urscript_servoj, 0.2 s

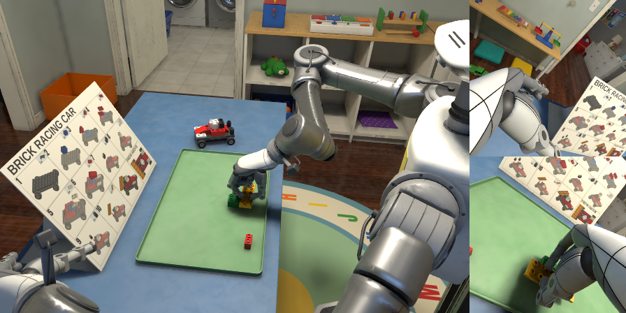R joints 88 30 -89 136 42 -88 108, 464 91 801, 4 1 -100, 93 36 4, 6, tips 17 35 122, 18 65 124, 7 47 73, -11 45 65. L joints 9 61 44 85 -94 84 -126, 537 579 995, 47 -79 -40, -77 -58 26, 104, tips 9 10 133, 25 -112 135, 6 -113 135, -11 -113 131. Torso joints 520. Camera 88 778 1459, 43 -71 -56, -85 -53 2
servoj([1.5406, 0.5279, -1.5476, 2.3682, 0.7250, -1.5373, 1.8771]) # right
rq_move(241) # right
set_thumb([0.017, 0.035, 0.122]) # right
set_index([0.018, 0.065, 0.124]) # right
set_middle([0.007, 0.047, 0.073]) # right
set_ring([-0.011, 0.045, 0.065]) # right
servoj([0.1587, 1.0695, 0.7747, 1.4909, -1.6380, 1.4608, -2.2051]) # left
rq_move(0) # left
set_thumb([0.009, 0.010, 0.133]) # left
set_index([0.025, -0.112, 0.135]) # left
set_middle([0.006, -0.113, 0.135]) # left
set_ring([-0.011, -0.113, 0.131]) # left
set_torso([0.520])

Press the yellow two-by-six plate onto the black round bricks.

servoj([1.5192, 0.6482, -1.5389, 2.3490, 0.7136, -1.4041, 1.7391]) # right
rq_move(255) # right
set_thumb([0.017, 0.039, 0.121]) # right
set_index([0.019, 0.062, 0.122]) # right
servoj([0.1541, 1.0625, 0.7751, 1.4936, -1.6401, 1.4570, -2.2093]) # left
set_torso([0.524])
